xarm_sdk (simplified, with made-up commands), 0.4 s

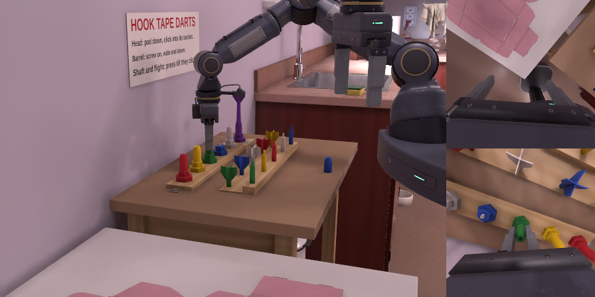R 568 -360 902, 0 0 -100, 10 99 0, 21. L 430 270 1140, 0 0 -100, 0 -100 0, 110. Camera 781 1034 1266, -17 -95 -26, -98 18 0
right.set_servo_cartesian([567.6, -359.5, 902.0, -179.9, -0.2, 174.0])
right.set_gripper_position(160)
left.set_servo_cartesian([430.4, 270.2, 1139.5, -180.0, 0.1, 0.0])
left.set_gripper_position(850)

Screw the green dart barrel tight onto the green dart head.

right.set_servo_cartesian([568.4, -359.7, 901.2, -179.9, -0.3, 159.5])
right.set_gripper_position(113)
left.set_servo_cartesian([430.8, 270.1, 1139.5, -180.0, 0.1, 0.0])
